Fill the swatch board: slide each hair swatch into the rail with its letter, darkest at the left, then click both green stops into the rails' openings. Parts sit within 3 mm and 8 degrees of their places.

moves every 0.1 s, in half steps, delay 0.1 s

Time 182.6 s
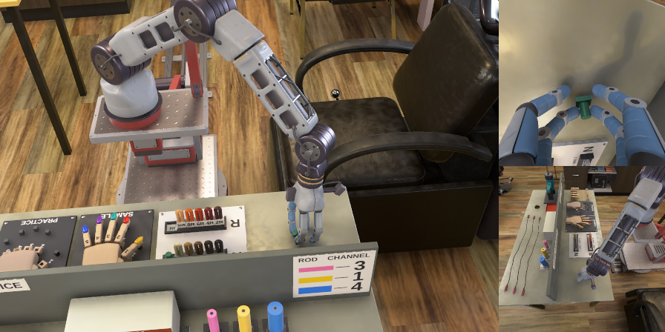C543 R520765465488597479524483405032t518476647i518524647m482520647r482489644e470646525

Rt500501500i500499500r500491502
R500494500m500502500r500491502
R500482500r500492502
R500474500502504495500
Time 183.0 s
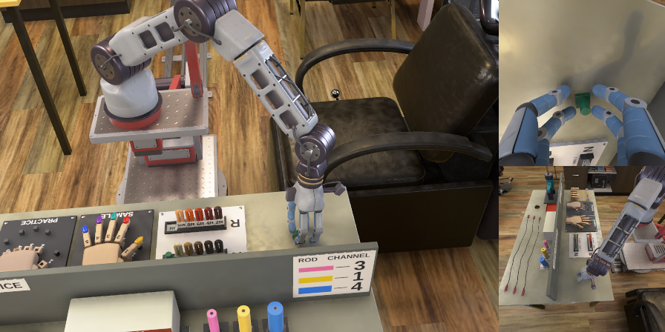C543 R520765465488597479524483405032t518476647i518524647m482523647r482481646e470646525

R499478498503512484500
R496486495502520474500
R494490496502524470500r500499500
R497492497502526470500
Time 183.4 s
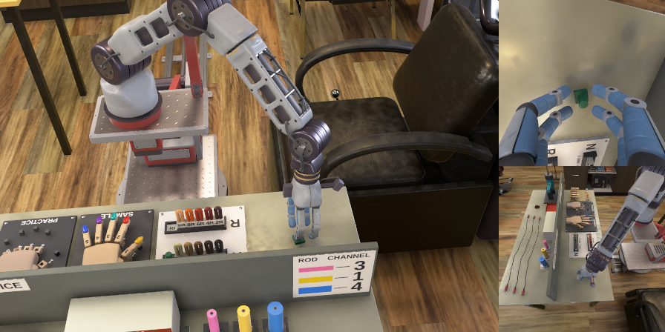C543 R520761465496598481515482403031t518476647i518523647m482523647r482477647e466641525

R497492497503528472500
R497492497503528472500
R496492495501528472500
R494492496499530473500
